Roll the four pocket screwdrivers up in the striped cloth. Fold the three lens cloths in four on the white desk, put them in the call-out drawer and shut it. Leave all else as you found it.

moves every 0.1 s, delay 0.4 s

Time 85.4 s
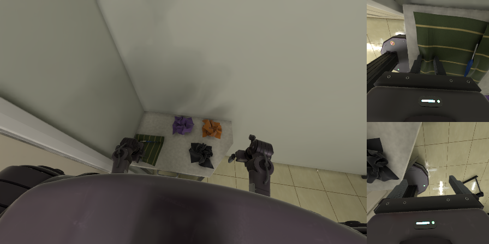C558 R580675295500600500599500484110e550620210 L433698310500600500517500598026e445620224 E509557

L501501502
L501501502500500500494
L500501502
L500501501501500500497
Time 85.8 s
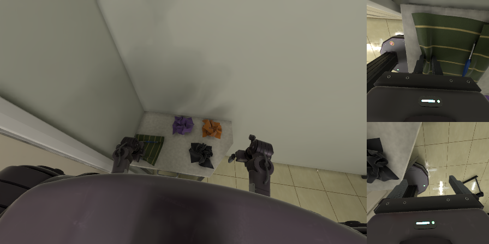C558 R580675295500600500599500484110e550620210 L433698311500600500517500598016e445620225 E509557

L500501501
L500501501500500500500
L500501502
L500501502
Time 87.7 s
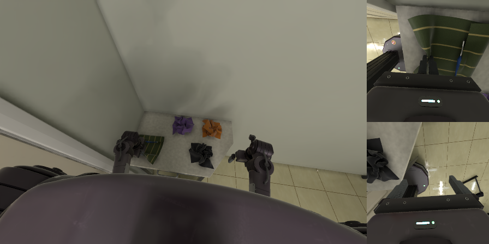C558 R580675295500600500599500484110e550620209 L435692315499600495518505598003e445621230 E509557

L504495517495500500500
L504495517495500501500
L504496517494500501500
L504496516494500501500
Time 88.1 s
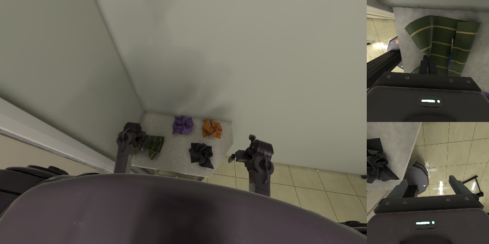C558 R580675295500600500599500484110e550620209 L436688322498599488517513598003e445623239 E509557

L502497510
hold
hold
hold
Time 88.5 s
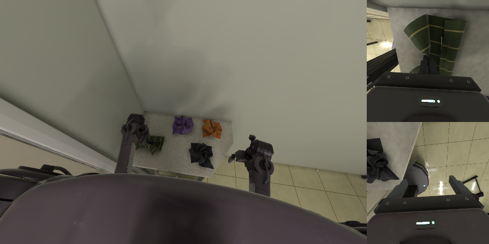C558 R580675294500600500599500484110e550620209 L438686329497598479517521596003e444623252 E509557

hold
hold
L501500500
L501500500
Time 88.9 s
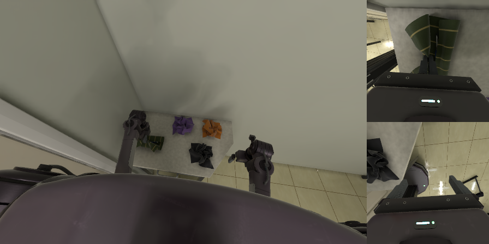C558 R580675294500600500599500484110e550620209 L438685332496597476517524596003e444623255 E509557

hold
hold
hold
hold
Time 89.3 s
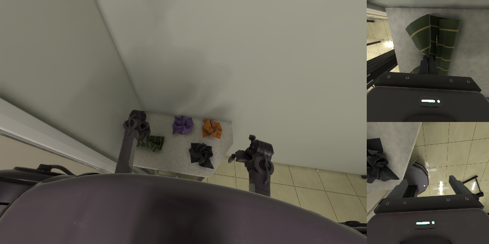C558 R580675294500600500599500484110e550620209 L438685332496597476517524596003e444623255 E509557

hold
L502500507498500500500
L503500515495500500500
L503500518494500501500
L504500518495500501500
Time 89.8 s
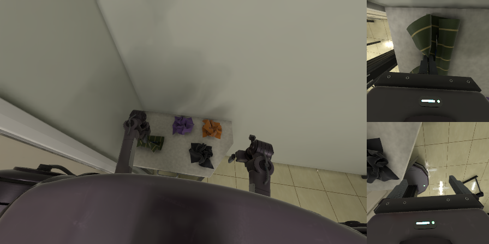C558 R580675294500600500599500484110e550620209 L439686332496597476517524596003e444623256 E509557

L504500518495500501500
L504500516495500501500
L503500513496500500500
L502501510497500500500
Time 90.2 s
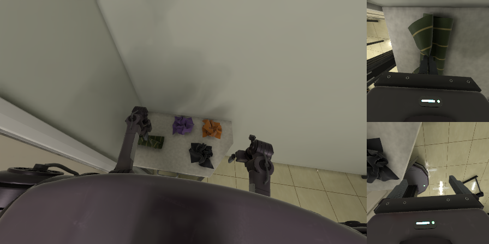C558 R580675294500600500599500484110e550620209 L440686338496595470517530594003e443621265 E509557

L502502508497500501500
L502502507497500501500
L502502508497500500500
L502502508497500500500
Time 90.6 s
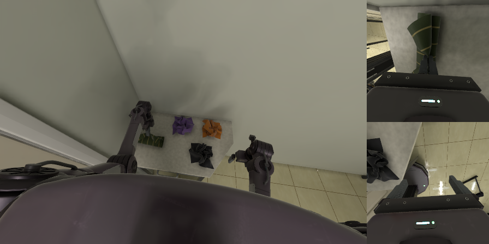C558 R580675294500600500599500484110e550620209 L441686345495593463517537591003e443616277 E509557

L502502508497500500500
L502501507497500501500
hold
L500499500500500500500
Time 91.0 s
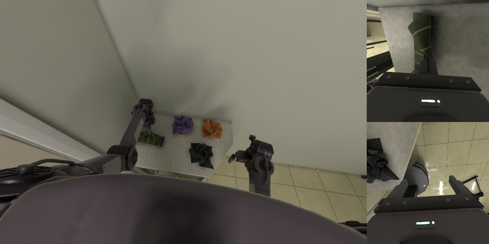C558 R580675294500600500599500484110e550620209 L442688349494591459516542589003e443612285 E509557

hold
hold
hold
hold
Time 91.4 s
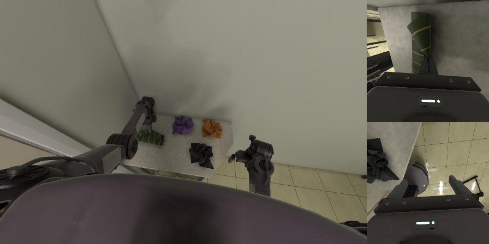C558 R580675294500600500599500484110e550620208 L443689352493589455516546587003e444607292 E509557

L500498498
hold
hold
hold
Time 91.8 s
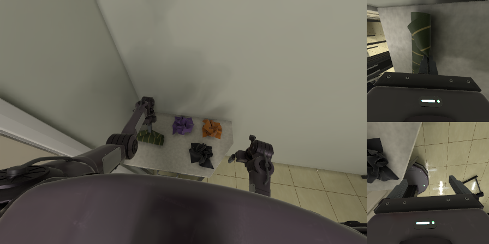C558 R580675294500600500599500484110e550620209 L443689352494589455516545588003e444607292 E509557

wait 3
L500500501
L501502504501500500500
L501503506
L501504505501500500500
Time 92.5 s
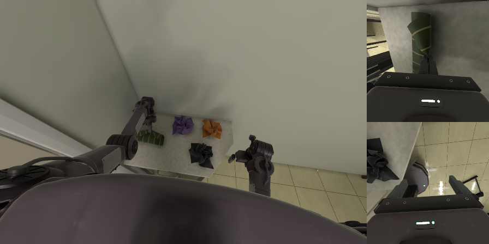C558 R580675294500600500599500484110e550620209 L443689352494589455516546588003e444607292 E509557

L500504504502500500500
L500504503
L501504502501500499500
L501503502501500499500
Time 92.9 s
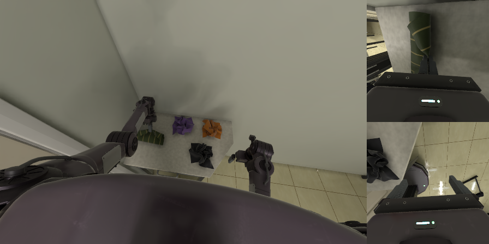C558 R580675294500600500599500484110e550620209 L443690354494589456516545588003e444605295 E509557

L501502500501500500500
hold
hold
hold
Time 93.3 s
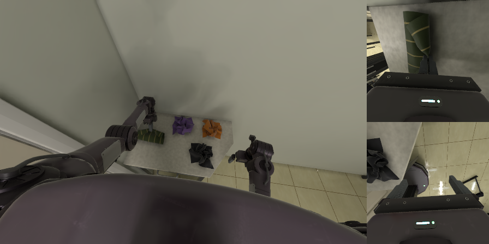C558 R580675294500600500599500484110e550620208 L443692356494590457516543589003e444601299 E509557

hold
hold
L500498497
L500497497
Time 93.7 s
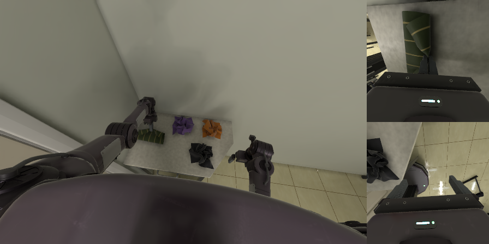C558 R580675294500600500599500484110e550620208 L443693357494591458516542589003e444600300 E509557

hold
hold
hold
hold
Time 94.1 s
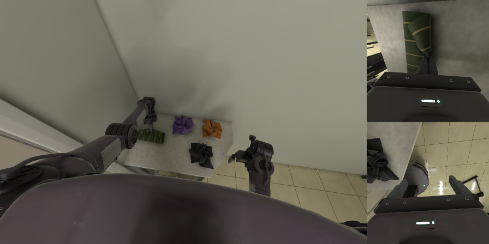C558 R580675294500600500599500484110e550620208 L443693357494591458516542589003e444600300 E509557

L500498497501500500510
L500497495501500500521
L500496494
L500496495501500500533
L499497495
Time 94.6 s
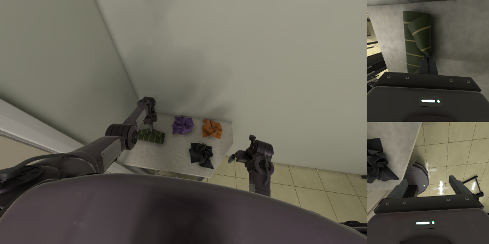C558 R580675294500600500599500484110e550620208 L443693357494591458516542589003e444601299 E509557

L499496496501500500521
L500495501504500499500
L501495504507500499510
L502493506509500499500
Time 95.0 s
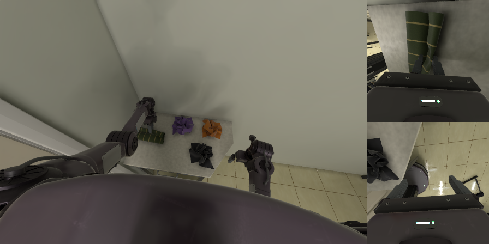C558 R580675294500600500599500484110e550620208 L443692355494591459516541590032e444605295 E509557

L502493506510500499507
L501491505511500498500
L500488503511500498507
L500487501512500498500
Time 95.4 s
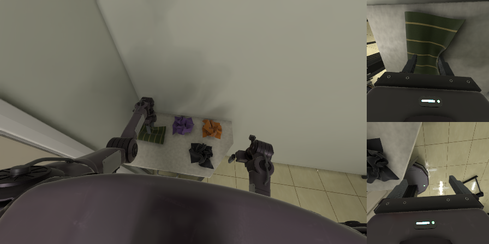C558 R580675294500600500599500484110e550620208 L443690356495594466517534593056e443609289 E509557

L501488500512500499500
L500492500507500499500
L500497500
L500500500500500500500
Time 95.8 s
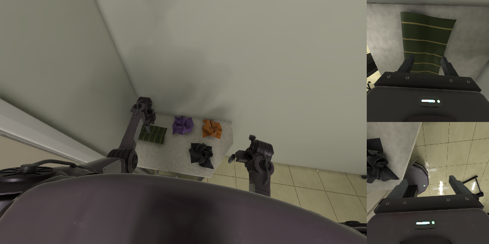C558 R580675294500600500599500484110e550620209 L444686359498598483517518597070e443615280 E509557

hold
L500499497500500500503
L498501489502501500500
L496504481503501500500
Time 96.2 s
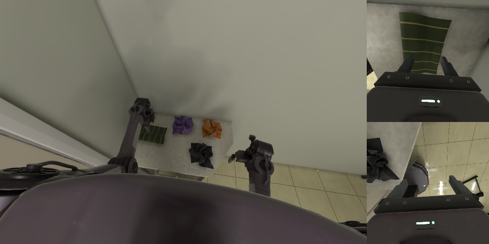C558 R580675294500600500599500484110e550620209 L444683359499600491517509598070e444618274 E509557

L496505477503501499500
L496505478504501499503
L495506479504501500500
L496506480503501500500
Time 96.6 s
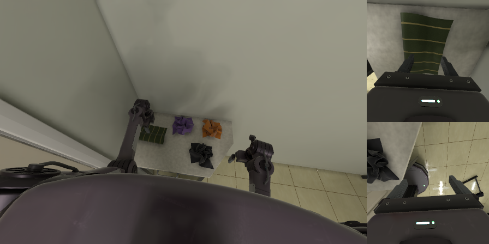C558 R580675294500600500599500484110e550620208 L443684356499600493518507598070e444619271 E509557

L498508486
L499511492501500500500e495500496
L498512495
L498512495
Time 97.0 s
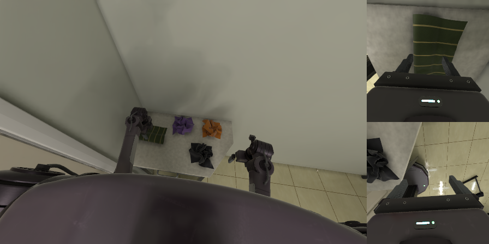C558 R580675294500600500599500484110e550620209 L441687347500600499520501598076e444622259 E509557

L499510497
L500509498
L500508499
L500507499
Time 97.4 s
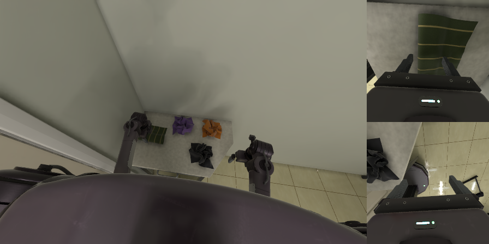C558 R580675294500600500599500484110e550620209 L440692344500600500520500598076e442623255 E509557

L500504500
hold
hold
hold
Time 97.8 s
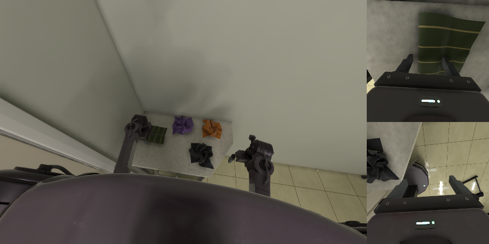C558 R580675294500600500599500484110e550620209 L440696344500600500520500598076e441622255 E509557

hold
hold
L501501500
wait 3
L499499499500500500496
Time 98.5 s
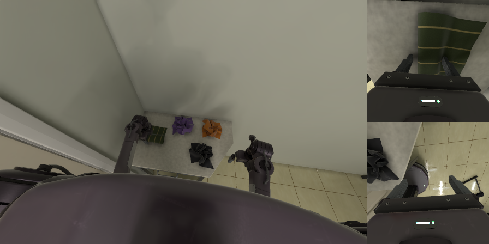C558 R580675294500600500599500484110e550620209 L440697344500600500520500598076e441622256 E509557

hold
hold
hold
L501499499500500500497
hold
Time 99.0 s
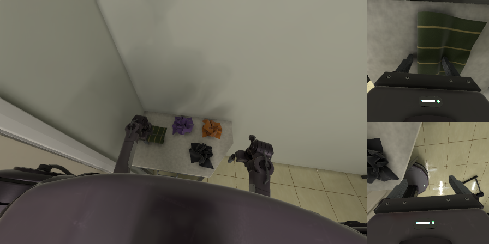C558 R580675294500600500599500484110e550620209 L440697344500600500520500598076e441622256 E509557

L500499499500500500496
hold
hold
hold
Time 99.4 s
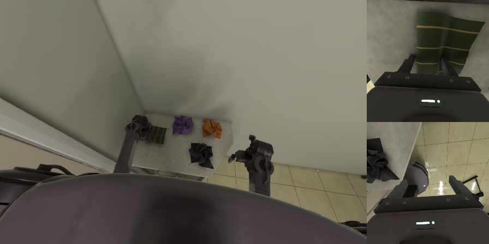C558 R580675294500600500599500484110e550620209 L440697344500600500520500598069e441622256 E509557

L500500499500500500496
hold
L500499500500500500496
hold
L500500499
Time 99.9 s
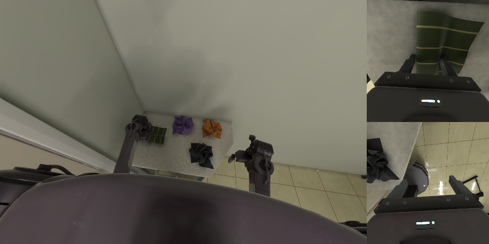C558 R580675294500600500599500484110e550620209 L440697344500600500520500598065e441622256 E509557

hold
L500499499500500500496
L500499499
L500500499500500500497
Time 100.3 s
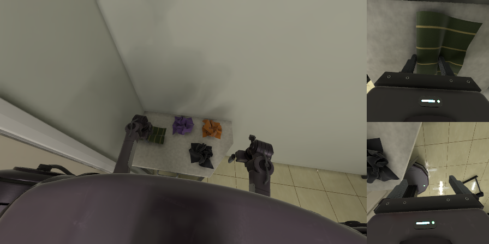C558 R580675294500600500599500484110e550620209 L440697344500600500520500598058e441622256 E509557

hold
hold
hold
L500500499500500500496
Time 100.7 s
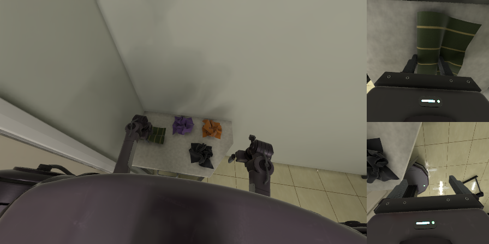C558 R580675294500600500599500484110e550620209 L440697344500600500520500598054e441622256 E509557

hold
L500500498500500500496
hold
L500500499500500500496
hold
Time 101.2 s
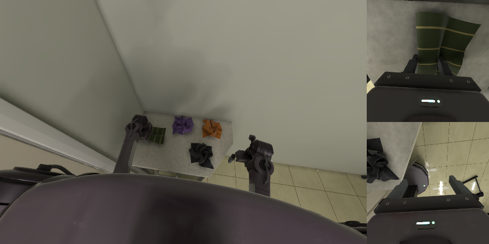C558 R580675294500600500599500484110e550620209 L440697344500600500520500598051e441622256 E509557

hold
hold
hold
hold
hold
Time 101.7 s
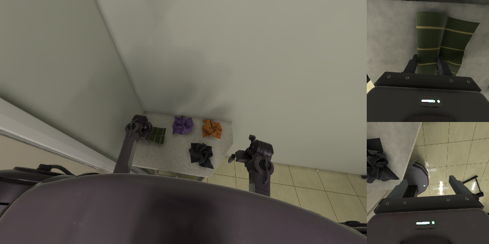C558 R580675294500600500599500484110e550620209 L440697344500600500520500598050e441622256 E509557

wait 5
L500501499500500500490
hold
L500500499
hold
hold
L500501498499500500490
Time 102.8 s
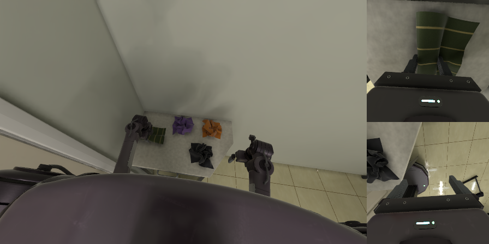C558 R580675294500600500599500484110e550620209 L440697344500600500520500598050e441622256 E509557

L500501499499500500490
L500501499500500500490
hold
hold
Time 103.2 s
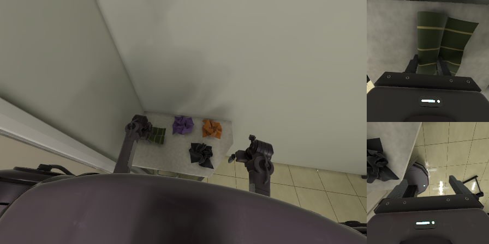C558 R580675294500600500599500484110e550620209 L440697345500600500520500598047e441622256 E509557

hold
L499498499
L499495499
L500493500
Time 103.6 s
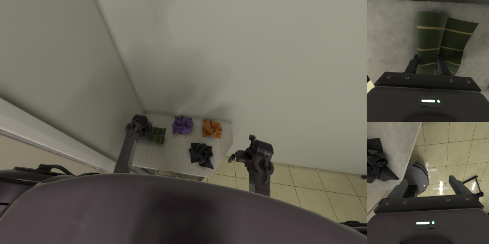C558 R580675294500600500599500484110e550620209 L440697345500600500520500598046e441622256 E509557

L501491501
L501487503500500500490
L500482505500500500490
L501480506500500500490
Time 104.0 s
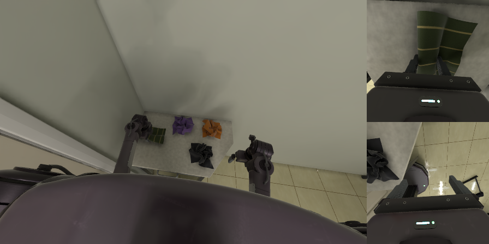C558 R580675294500600500599500484110e550620209 L440695344500600500520500598037e441622256 E509557

L501482505
L500489503500500500495
L500496500
hold
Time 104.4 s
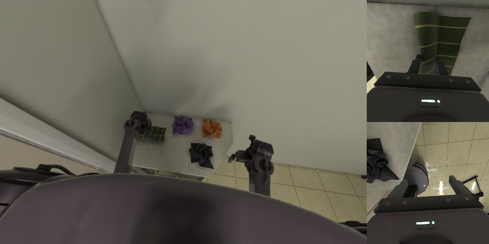C558 R580675294500600500599500484110e550620209 L440689346500600500520500598033e442622257 E509557

hold
hold
L499502497500499500518
L498504495500498500535
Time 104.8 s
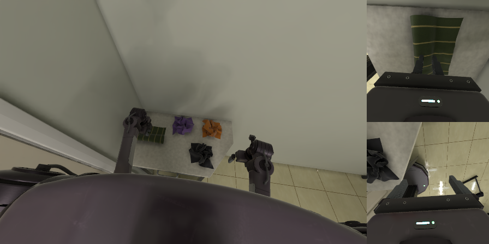C558 R580675294500600500599500484110e550620209 L441686347500600500520500598022e443622258 E509557

L498504494
L498504494500499500540
L498505494500498500540
L498506494501498500536
L499512496
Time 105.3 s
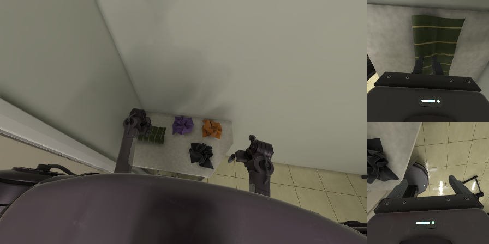C558 R580675294500600500599500484110e550620209 L440687347500600500518500598022e443622257 E509557

L500518498
L500516499
L500510500500500500500
L500507500
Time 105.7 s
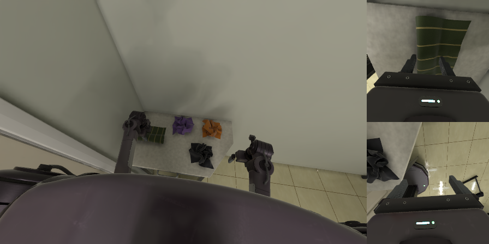C558 R580675294500600500599500484110e550620209 L439689344500600500516500599067e443623255 E509557

L500506499
L500503499
hold
hold
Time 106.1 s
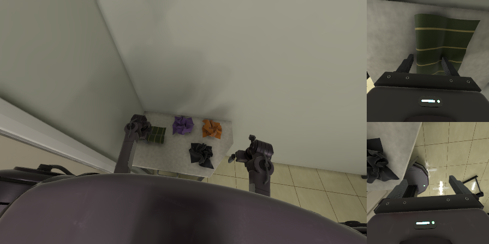C558 R580675294500600500599500484110e550620209 L439696344500600500516500599074e442622256 E509557

L500500499500500500493
hold
hold
hold
hold
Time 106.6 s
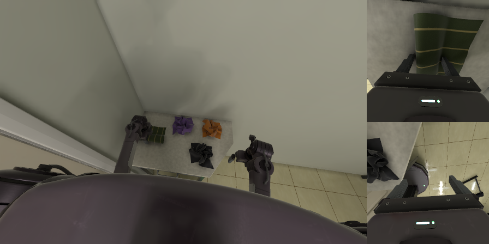C558 R580675294500600500599500484110e550620209 L439698344500600500516500599074e441622256 E509557

hold
L500499499500500500492
hold
L500500499500500500492
hold
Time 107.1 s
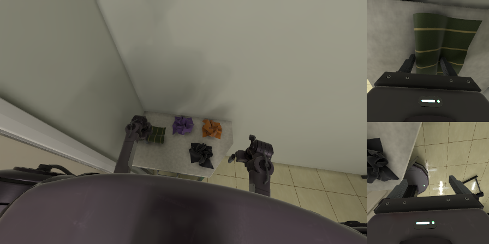C558 R580675294500600500599500484110e550620209 L439698344500600500516500599067e441622256 E509557

hold
hold
L500499498500500500492
hold
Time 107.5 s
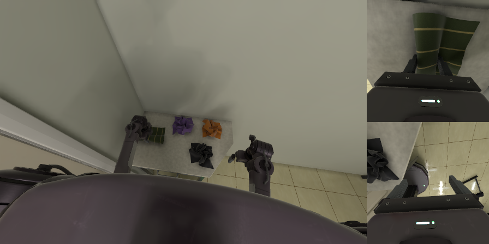C558 R580675294500600500599500484110e550620209 L439698344500600500516500599051e441622256 E509557

hold
hold
L500500500500500500493
hold
L500499499
